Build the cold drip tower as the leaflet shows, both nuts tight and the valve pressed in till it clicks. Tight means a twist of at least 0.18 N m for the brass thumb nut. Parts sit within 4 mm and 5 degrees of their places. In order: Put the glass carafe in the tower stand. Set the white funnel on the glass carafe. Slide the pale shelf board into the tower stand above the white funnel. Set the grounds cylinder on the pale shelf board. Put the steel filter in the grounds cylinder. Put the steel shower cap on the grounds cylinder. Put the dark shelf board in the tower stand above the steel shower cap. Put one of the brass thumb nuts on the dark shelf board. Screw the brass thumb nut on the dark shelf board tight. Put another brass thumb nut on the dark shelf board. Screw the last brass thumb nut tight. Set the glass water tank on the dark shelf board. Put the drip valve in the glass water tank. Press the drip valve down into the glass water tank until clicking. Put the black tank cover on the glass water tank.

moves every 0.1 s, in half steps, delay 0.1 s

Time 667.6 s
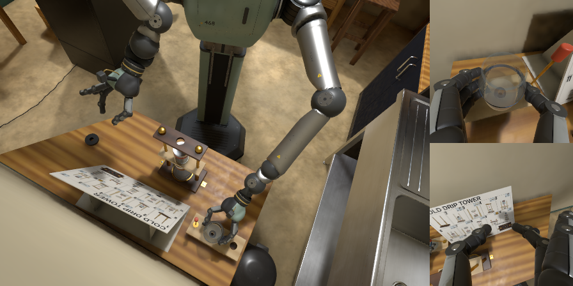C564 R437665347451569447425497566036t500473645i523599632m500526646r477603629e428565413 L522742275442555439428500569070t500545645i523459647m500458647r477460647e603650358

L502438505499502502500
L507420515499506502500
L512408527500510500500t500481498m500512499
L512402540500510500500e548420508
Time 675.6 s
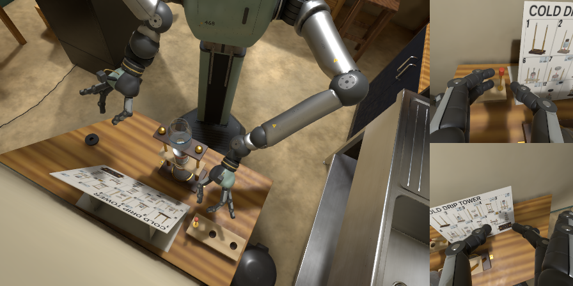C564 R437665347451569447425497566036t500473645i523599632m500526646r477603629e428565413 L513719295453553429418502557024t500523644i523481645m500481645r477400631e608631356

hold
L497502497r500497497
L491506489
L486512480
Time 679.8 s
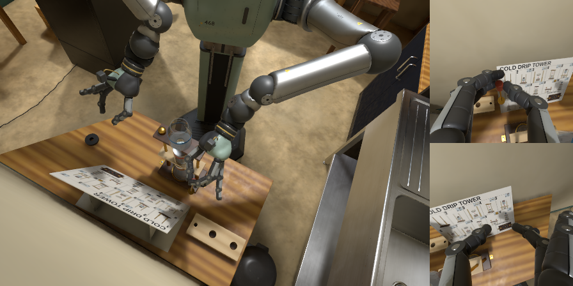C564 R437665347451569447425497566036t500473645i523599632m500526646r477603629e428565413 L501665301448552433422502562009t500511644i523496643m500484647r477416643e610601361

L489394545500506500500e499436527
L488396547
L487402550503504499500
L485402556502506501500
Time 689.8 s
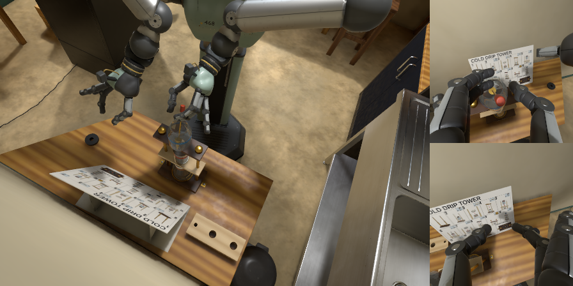C564 R437665347451569447425497566036t500473645i523599632m500526646r477603629e428565413 L488656346444554437429509570026t500522645i523479647m500479647r477397629e589580367

hold
hold
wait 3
L503500503
hold
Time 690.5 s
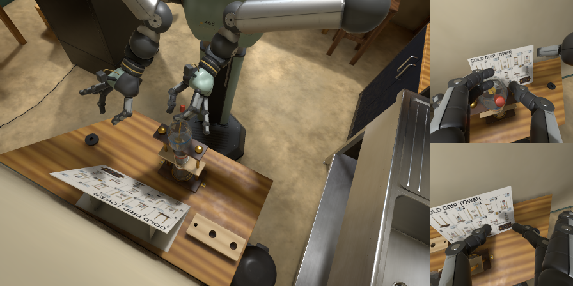C564 R437665347451569447425497566036t500473645i523599632m500526646r477603629e428565413 L488656345444554437429509570026t500522645i523479647m500479647r477397629e589580367

hold
hold
L503498503497502501500t500502500i500499500m500499500
L504496506494504500500
L507494509489506501500
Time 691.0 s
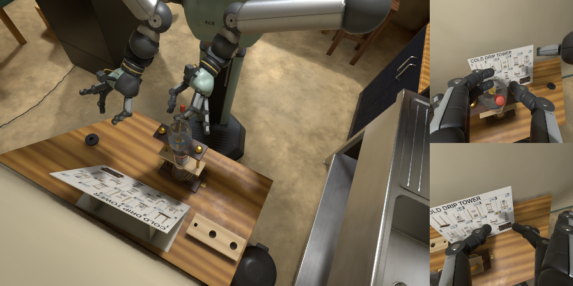C564 R437665347451569447425497566036t500473645i523599632m500526646r477603629e428565413 L488657346444553436430509570027t500523645i523479647m500478647r477397629e589581367

L509494510483508500500i500499500
L513494511479510499500e508500501
L514494513477512500500
L514496515475512500500
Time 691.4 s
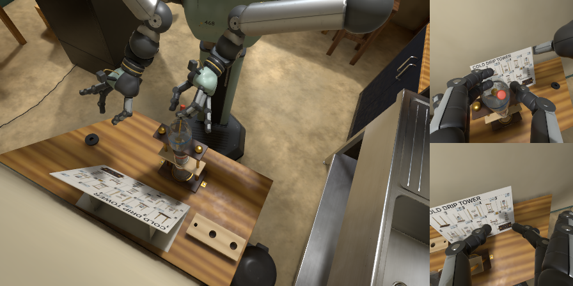C564 R437665347451569447425497566036t500473645i523599632m500526646r477603629e428565413 L490655347439544434435519573029t500524645i523478647m500478647r477397629e590581367

L514498513477512498500
L513498511481510500500
L512498508483508500500
L510500508485508501500
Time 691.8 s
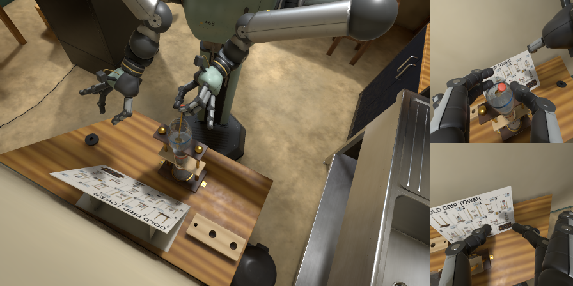C564 R437665347451569447425497566036t500473645i523599632m500526646r477603629e428565413 L492655349434534433441531574029t500524645i523478647m500478647r477397629e594583366

L507498509489506501500
L506498506494504500500
L502496505496502501500
hold
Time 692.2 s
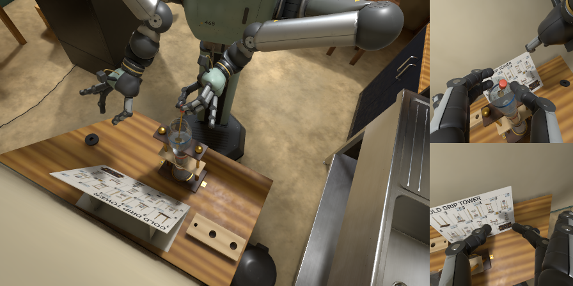C564 R437665347451569447425497566036t500473645i523599632m500526646r477603629e428565413 L494655350431529433443536574029t500524645i523478647m500478647r477397629e601588364

L500498506
hold
hold
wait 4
L498498506
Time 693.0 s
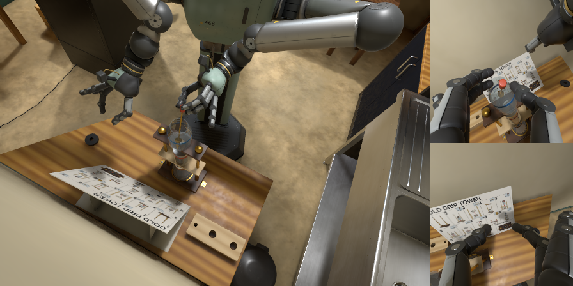C564 R437665347451569447425497566036t500473645i523599632m500526646r477603629e428565413 L494655350431528433443537574029t500524645i523478647m500478647r477397629e601589364

hold
L501496504
hold
Lt500498500i500502500m500502500
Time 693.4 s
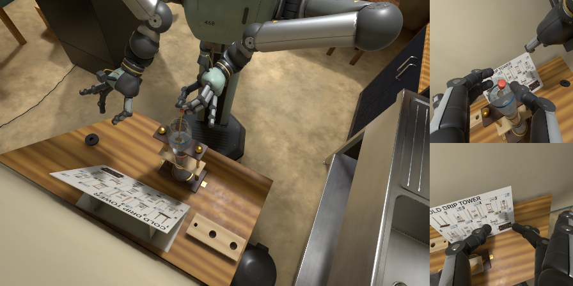C564 R437665347451569447425497566036t500473645i523599632m500526646r477603629e428565413 L494655350431528433443537574029t500524645i523478647m500478647r477397629e601589364

Lt500495500i500505500m500505500
L499496504i500505500m500505500
Lt500495500i500505500m500505500
Lt500495500i500506500m500505500
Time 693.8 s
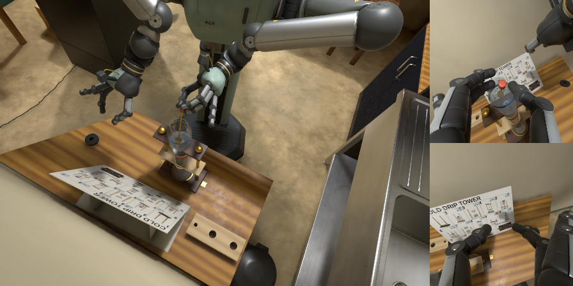C564 R437665347451569447425497566036t500473645i523599632m500526646r477603629e428565413 L494654350431528433444537574021t500521645i523482647m500482647r477397629e600588364

L501498504t500495500i500505500m500505500
Lt500495500i500506500m500505500
Lt500495500m500505500
Lt500497499i500502499m500503499
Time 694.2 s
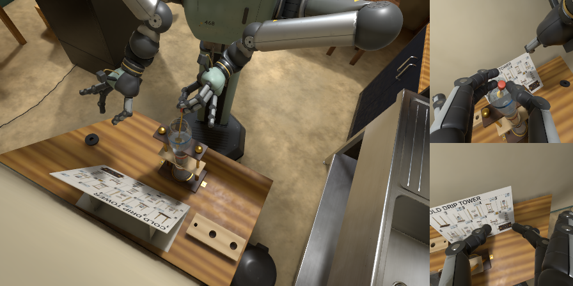C564 R437665347451569447425497566036t500473645i523599632m500526646r477603629e428565413 L493655350431528433443537574012t500516645i523488647m500486647r477397629e600588364

Lt500492496i500505497m500507496r500503502
Lt500487494i500509496m500511495r500506505
Lt500487494i500508496m500512495r500506505
Lt500488495i500507498m500514495r500506505
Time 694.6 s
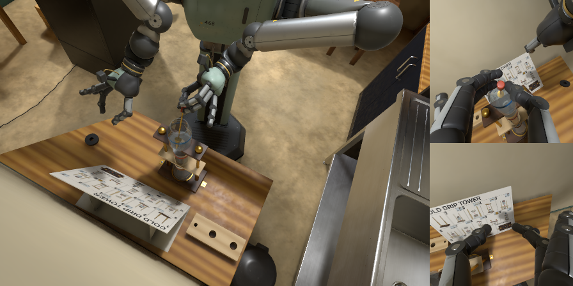C564 R437665347451569447425497566036t500473645i523599632m500526646r477603629e428565413 L493655350431528433444537574009t500513644i523494644m500486647r477401632e600588364

Lr500506505
L501494504503500499500m500515494r500507505
L499490502504500499500m500516494r500507505
L498486499507500498500
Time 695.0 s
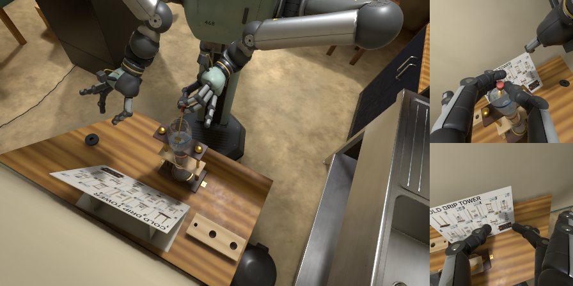C564 R437665347451569447425497566036t500473645i523599632m500526646r477603629e428565413 L493654350431530434444536574009t500512644i523499643m500486647r477408638e600588364

L499484496511500498500m500517494r500504503
L500482494516500497500
L499480491516500495500t500489496m500517493r500501500
L498480489521500495500i500501500r500499499
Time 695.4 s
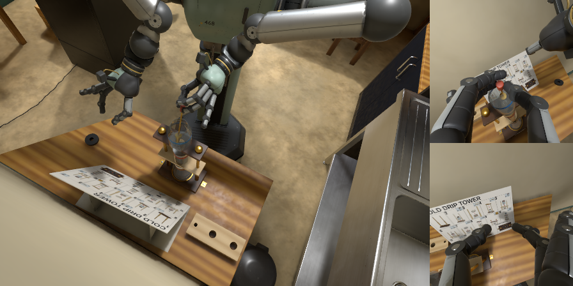C564 R437665347451569447425497566036t500473645i523599632m500526646r477603629e428565413 L493651349432537437444530577009t500512644i523499642m500486648r477413641e603584366

L496480486523500493500
L499484485523500493500
L497484484523500493500t500491496i500499500m500515494
L499488485523502493500t500492497i500498501m500514495
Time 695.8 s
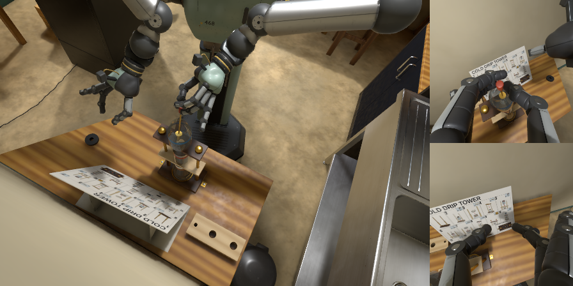C564 R437665347451569447425497566036t500473645i523599632m500526646r477603629e428565413 L492648345434551444445519582009t500512644i523500642m500485648r477416643e607581369

L499488485523502495500t500493498i500497501e511498506
L498492487520500496500t500494498m500513495
L498494489516500495500
L496496492514500496500t500494498i500498501m500512495
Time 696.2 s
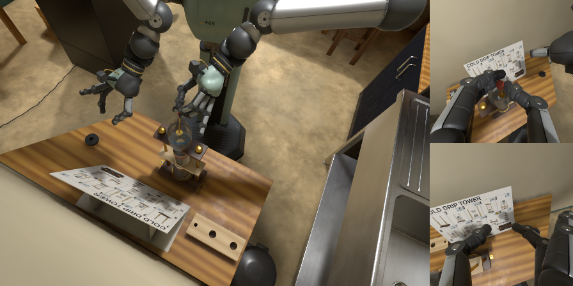C564 R437665347451569447425497566036t500473645i523599632m500526646r477603629e428565413 L491647342436562454446508584009t500512645i523498643m500485648r477416643e609580371

L498496495510500497500t500495498m500513495
L501498498507500498500
L503498499
Li500499500
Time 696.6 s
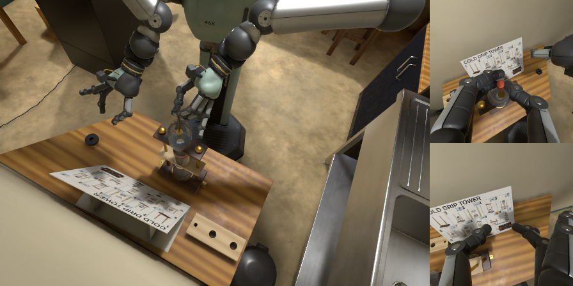C564 R437665347451569447425497566036t500473645i523599632m500526646r477603629e428565413 L491646340438566458447503585009t500513645i523496644m500486648r477416643e609580371

L501498503500500500500
hold
hold
L499500502498500499500t500493497i500501499m500513494
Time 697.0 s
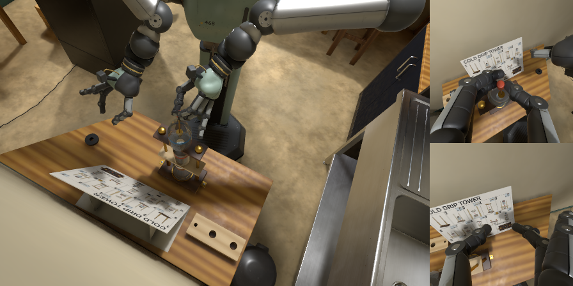C564 R437665347451569447425497566036t500473645i523599632m500526646r477603629e428565413 L491646340438566459447503585009t500513645i523496644m500486648r477416643e609581370

L499500502497500497500t500492497m500514494
L501504503495500496500i500502500
L501506504t500491496i500502500m500515494
L501510504498500499500t500490496
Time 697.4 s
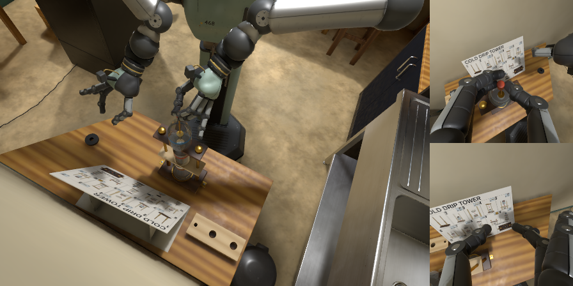C564 R437665347451569447425497566036t500473645i523599632m500526646r477603629e428565413 L491647340439567457447506584009t500513645i523497644m500486647r477416643e608580370

L501512503t500491496
L501510503t500492497m500513495
L501506503i500499500
L501502503t500493497
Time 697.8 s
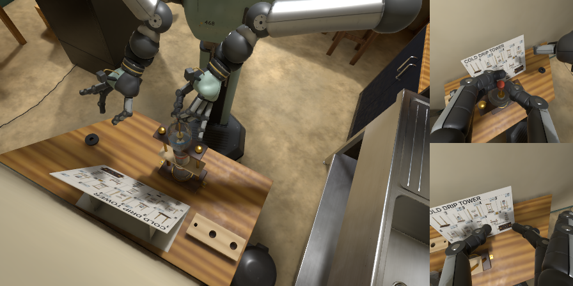C564 R437665347451569447425497566036t500473645i523599632m500526646r477603629e428565413 L491650340439567457447506584009t500513645i523498643m500486647r477416643e607581370

L501500503m500512495
Lt500493498m500513495
hold
Lt500492497m500514494
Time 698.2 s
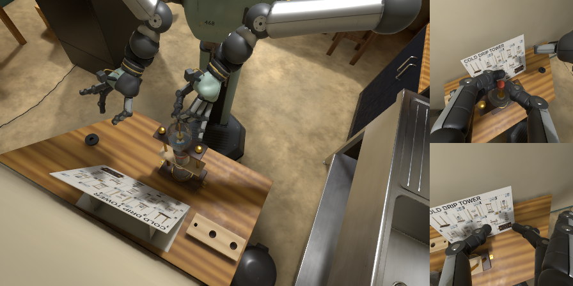C564 R437665347451569447425497566036t500473645i523599632m500526646r477603629e428565413 L491650340439566457447506584009t500513645i523497643m500486647r477416643e607581369

hold
Lt500493497m500513495
Lm500512495
hold
L502498501i500499501m500513495
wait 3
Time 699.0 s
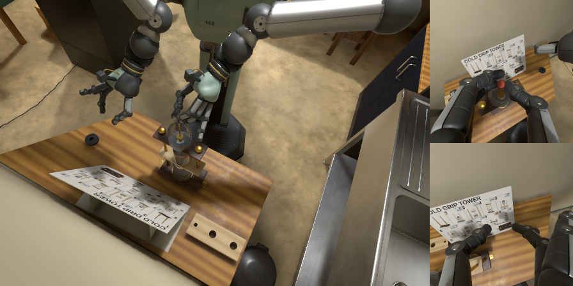C564 R437665347451569447425497566036t500473645i523599632m500526646r477603629e428565413 L491650340439567457447506584009t500513645i523496644m500486647r477416643e607581369

L503504503497500501500t500494498m500512496
L503510503497500503500
L501512503495500507500m500511495
L501510503492500510500t500495498i500499500
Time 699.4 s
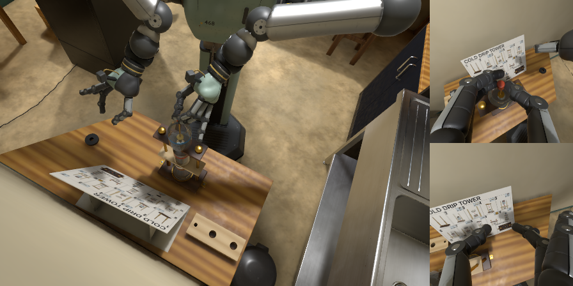C564 R437665347451569447425497566036t500473645i523599632m500526646r477603629e428565413 L491652340438565456447507584009t500513645i523496644m500486648r477416643e607582369

L503508503492500512500m500510495
L505508504492500512500m500510496
L503506503492500510500t500493498i500501500m500513496
L503504503493500508500t500491497i500502499m500514495
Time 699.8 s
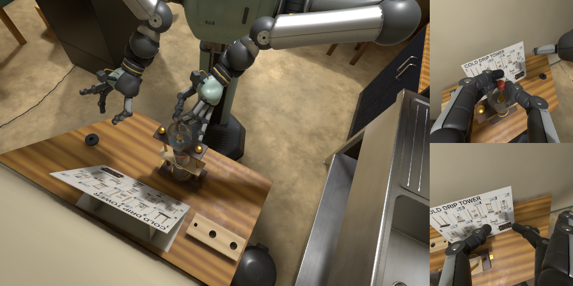C564 R437665347451569447425497566036t500473645i523599632m500526646r477603629e428565413 L491653340433556452446507584009t500513645i523495644m500486647r477416643e611587367

L501504503495500507500t500490496i500503499m500515494
Lt500491496i500502499m500514494
Lt500493497i500500499m500513495
L501502503498500499500i500499500m500512495
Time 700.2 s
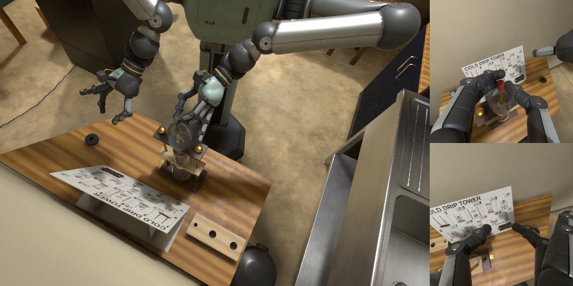C564 R437665347451569447425497566036t500473645i523599632m500526646r477603629e428565413 L491653340430552451446507584009t500513645i523498644m500486647r477416643e613590366

Lt500494498i500498501
L499502502500500500500t500493498i500499501m500514495
Lt500492497i500501500m500515494
hold
Lt500489496i500503499m500516494r500495496
Lt500480490i500509495m500523489r500493496
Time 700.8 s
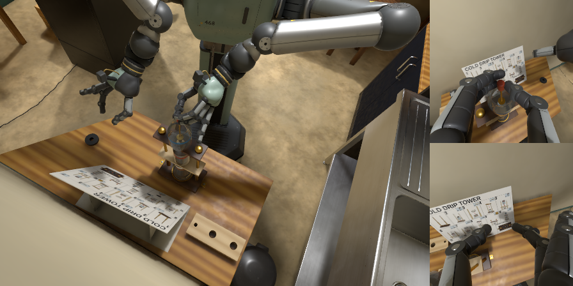C564 R437665347451569447425497566036t500473645i523599632m500526646r477603629e428565413 L491653340430552450446507584009t500513645i523497644m500487647r477416643e613590366

L501502504t500473484i500515491m500529484r500494496
Lm500530484r500495497
L498502506t500475486i500507496m500532483r500497498
L498502506t500477487i500502500
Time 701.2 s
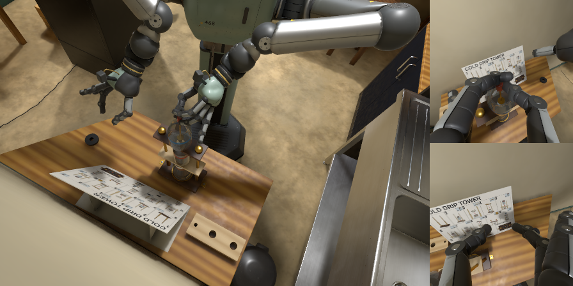C564 R437665347451569447425497566036t500473645i523599632m500526646r477603629e428565413 L491653340430552450445507584007t500509643i523511636m500485647r477412641e612590366

L498502506t500478488i500500501m500534482r500499499
L499506504
L501510504r500502501
L501516504r500504502
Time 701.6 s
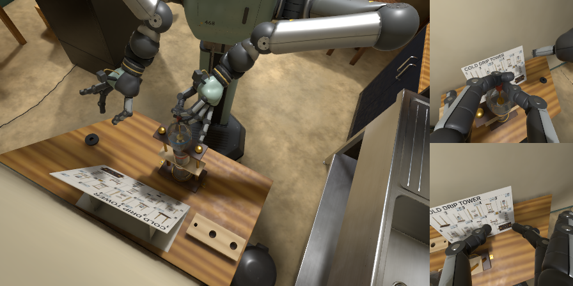C564 R437665347451569447425497566036t500473645i523599632m500526646r477603629e428565413 L490654341431552450446508584007t500509643i523511637m500484647r477411640e612590366

L499516502
L501520503r500504502
L503524503r500504502e496510494
L501528503m500535481r500504502
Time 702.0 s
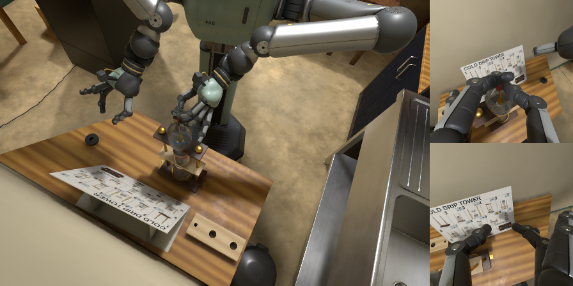C564 R437664347451569447425497566036t500473645i523599632m500526646r477603629e428565413 L490656341430551450445508583007t500509643i523511637m500484647r477416642e612592365

L499522502
L499516502r500504502
L501514503
hold
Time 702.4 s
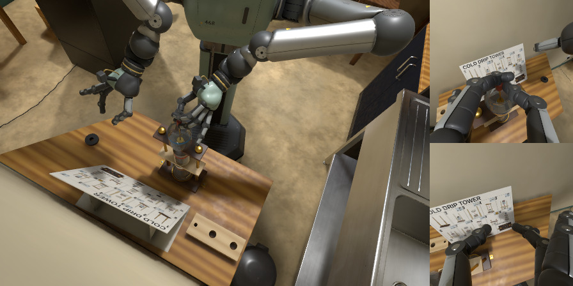C564 R437665347451569447425497566036t500473645i523599632m500526646r477603629e428565413 L490658341430551450445508583007t500509643i523511637m500484647r477420644e611593364

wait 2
Lt500484492m500528487
L503514503501502496500t500494498m500510497
Lt500501500m500500501
L503512503503500499500i500499500m500499500
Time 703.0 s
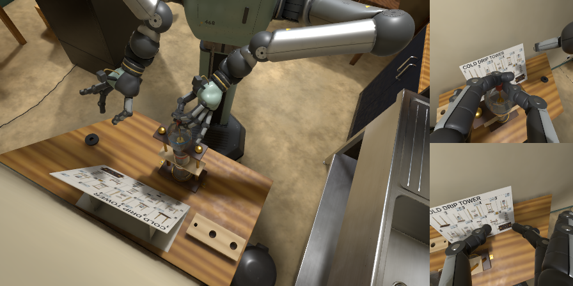C564 R437665347451569447425497566036t500473645i523599632m500526646r477603629e428565413 L490658341430551450446508584008t500509643i523511637m500484648r477421645e611593364

L501498503t500501500i500498500
L501488503t500501500
L501486503t500503500i500496501m500499499
Lt500508500i500487505m500495499r500492496
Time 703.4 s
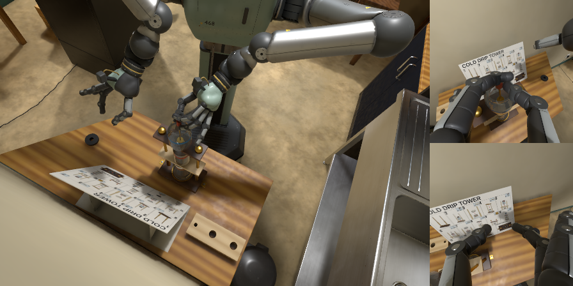C564 R437665347451569447425497566036t500473645i523599632m500526646r477603629e428565413 L490659341430552451446507584012t500511644i523510636m500481648r477421645e611593364

Lt500513500i500477507m500492498r500486492
Lt500510501i500476508m500495499r500483489
Lt500505501i500482506m500499500r500485489
Li500489503m500503500r500489492
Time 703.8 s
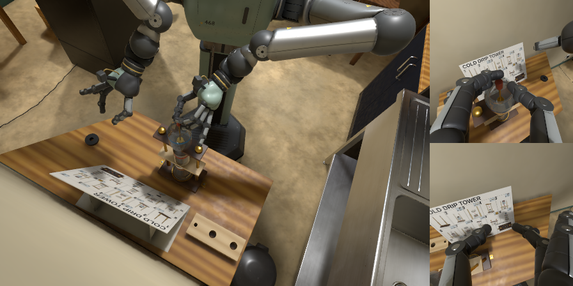C564 R437665347451569447425497566036t500473645i523599632m500526646r477603629e428565413 L491658341430552450446507584027t500521644i523491643m500476646r477410639e611592365

Rt500497501i500503498m500502501 Lr500493494
Rt500486504i500496503m500513504 Li500497501
Rt500472504i500485510m500526504
Rt500461501i500477514m500539500 Li500499500
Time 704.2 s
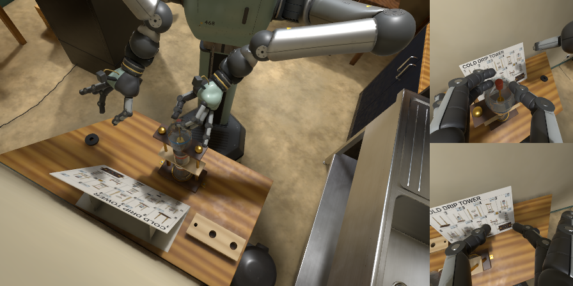C564 R437665347451569447425497566042t500470646i523600632m500530648r477603629e428565413 L491658341430552450446507584026t500522645i523481646m500478647r477399630e611592365

Rt500465497i500479511m500536496 Li500499500r500499499
Rt500476496m500524496
Rt500485496
hold
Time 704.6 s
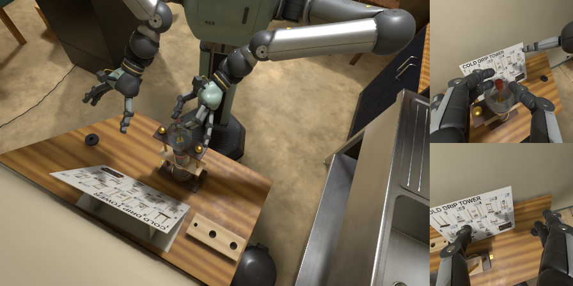C564 R437665347451569447425497566121t500432647i523576645m500571647r477603629e428565413 L491658341430552450446507584026t500522645i523479647m500478647r477398629e611592365

Ri500499501
R499502504t500502499i500495501m500496500 L504496506
R494510506t500506500i500492501m500493500 L511490510
R487524513500502500500t500509500i500489500m500490500 L522484516502498501500
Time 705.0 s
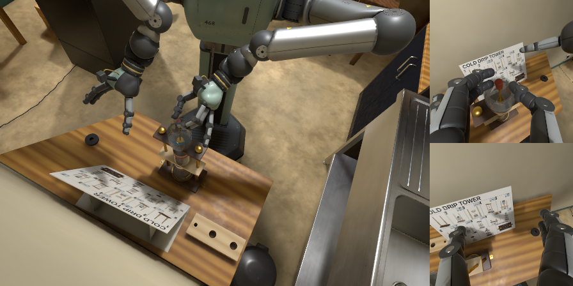C564 R437665347451569447425497566126t500426645i523574647m500573647r477603629e428565413 L491658341430552450446507584026t500522645i523479647m500478647r477398629e612592365

R481538517500504500500t500510499i500489499m500490499 L536478519505494498500
R473552522500506500500t500509499i500490499m500489499 L547482510508492494500
R465566528500506500500t500508500i500490500m500489500 L558490492511488491500
R458576530500508500500t500506500i500490500m500489500 L567504470514484490500e538490524
